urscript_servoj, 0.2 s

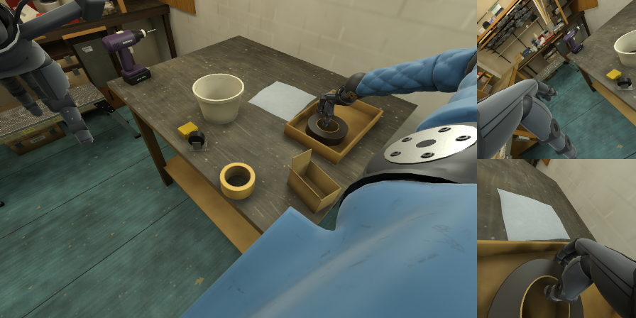R joints 46 96 -81 80 65 -25 55, 351 -749 37, 0 0 -100, 71 -71 0, 45, tips 17 16 123, 26 78 125, 6 78 124, -15 78 121. L joints 111 8 -83 98 72 -97 89, 467 -51 346, 0 0 -100, -100 0 0, 96, tips 17 13 122, 29 -106 123, 6 -107 125, -18 -107 121. Torso joints 421. Camera 97 -57 552, 48 -45 -75, -69 -73 0
servoj([0.8081, 1.6733, -1.4071, 1.3916, 1.1428, -0.4342, 0.9626]) # right
rq_move(134) # right
set_thumb([0.017, 0.016, 0.123]) # right
set_index([0.026, 0.078, 0.125]) # right
set_middle([0.006, 0.078, 0.124]) # right
set_ring([-0.015, 0.078, 0.121]) # right
servoj([1.9442, 0.1323, -1.4518, 1.7181, 1.2587, -1.6878, 1.5497]) # left
rq_move(0) # left
set_thumb([0.017, 0.013, 0.122]) # left
set_index([0.029, -0.106, 0.123]) # left
set_middle([0.006, -0.107, 0.125]) # left
set_ring([-0.018, -0.107, 0.121]) # left
set_torso([0.421])

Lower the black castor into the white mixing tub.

servoj([0.8765, 1.7214, -1.3963, 1.4626, 1.1513, -0.5127, 0.9400]) # right
rq_move(118) # right
set_thumb([0.017, 0.013, 0.123]) # right
set_index([0.026, 0.081, 0.124]) # right
set_middle([0.006, 0.081, 0.124]) # right
set_ring([-0.015, 0.081, 0.121]) # right
servoj([1.9437, 0.1331, -1.4521, 1.7195, 1.2584, -1.6876, 1.5503]) # left
